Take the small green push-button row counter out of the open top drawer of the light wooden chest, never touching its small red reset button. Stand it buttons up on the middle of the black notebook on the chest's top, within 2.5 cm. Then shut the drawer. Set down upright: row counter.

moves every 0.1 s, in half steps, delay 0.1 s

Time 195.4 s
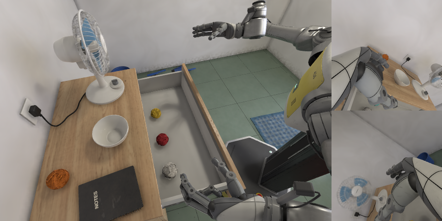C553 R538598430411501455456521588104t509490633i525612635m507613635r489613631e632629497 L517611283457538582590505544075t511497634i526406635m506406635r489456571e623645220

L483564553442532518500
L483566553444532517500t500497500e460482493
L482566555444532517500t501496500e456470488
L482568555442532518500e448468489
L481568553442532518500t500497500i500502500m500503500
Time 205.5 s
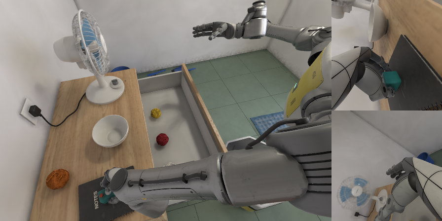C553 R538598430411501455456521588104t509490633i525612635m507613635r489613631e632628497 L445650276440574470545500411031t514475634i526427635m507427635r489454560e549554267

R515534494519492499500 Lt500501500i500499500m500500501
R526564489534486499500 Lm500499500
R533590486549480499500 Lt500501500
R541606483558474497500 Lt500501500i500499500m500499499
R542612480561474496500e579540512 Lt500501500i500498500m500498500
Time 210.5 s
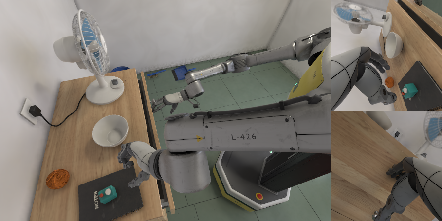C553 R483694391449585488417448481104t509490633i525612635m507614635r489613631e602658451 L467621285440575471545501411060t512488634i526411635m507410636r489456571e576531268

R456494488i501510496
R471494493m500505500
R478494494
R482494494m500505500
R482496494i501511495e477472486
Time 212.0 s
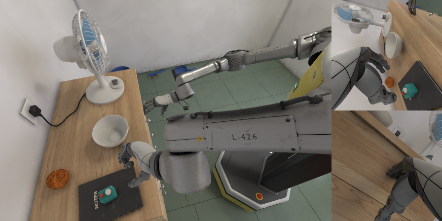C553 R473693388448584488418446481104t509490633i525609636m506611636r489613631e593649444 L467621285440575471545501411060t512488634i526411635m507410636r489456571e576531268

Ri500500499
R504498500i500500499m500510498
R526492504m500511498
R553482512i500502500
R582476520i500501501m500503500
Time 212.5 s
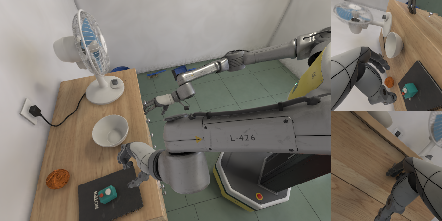C553 R477692389448585488418447481104t509490633i525609635m507620634r489613631e596651449 L467621284440575471545501410060t512488634i526411635m507410636r489456571e576531268

R594470523i500502500m500494501
R582476520i500502500m500492502
R558482515e536518535
R531492506
Rm500499500
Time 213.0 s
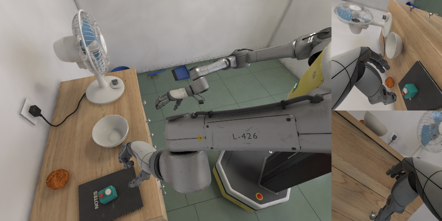C553 R494687393448585488418447481104t509490633i525611635m507613635r489613631e608659461 L467621285440575471545501410060t512488634i526411635m507410636r489456571e576531268

hold
hold
L504496500
hold
R504496500
hold
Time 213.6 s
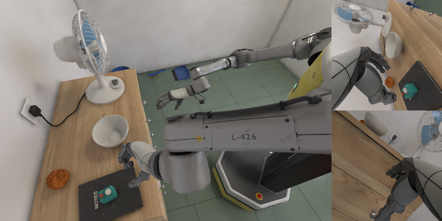C553 R494687393448585488417447481104t509490633i525610636m506613635r489613631e608658461 L467621285440575471545501410060t512488634i526411635m507410636r489456571e576531268

hold
hold
hold
hold
hold
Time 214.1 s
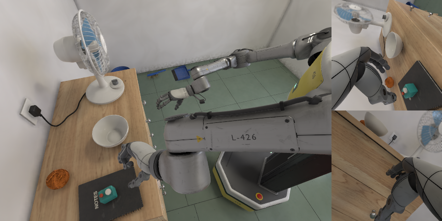C553 R494687393448585488417447481104t509490633i525610636m506613635r489613631e608658461 L467621285440575471545501410060t512488634i526411635m507410636r489456571e576531268

hold
hold
hold
hold
hold
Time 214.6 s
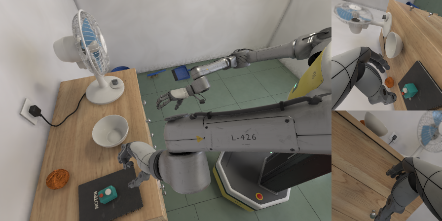C553 R494687393448585488417447481104t509490633i525610636m506613635r489613631e608658461 L467621285440575471545501410060t512488634i526411635m507410636r489456571e576531268

done
